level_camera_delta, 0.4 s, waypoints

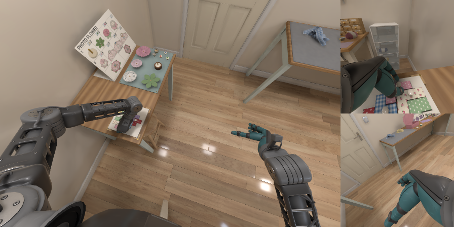R 323 530 146, -45 69 56, 89 30 35, 96, tips 15 -12 123, 21 106 124, 4 106 125, -13 107 122. L -325 765 225, -50 86 9, 18 -1 98, 12, tips 16 -29 124, 16 -66 126, 6 -44 71, -10 -40 64. Base. Camera 1576, 0 92 39, 100 0 0

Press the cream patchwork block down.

R500500500 L501489501500500500513t499512500i500489500m500500503r500500501
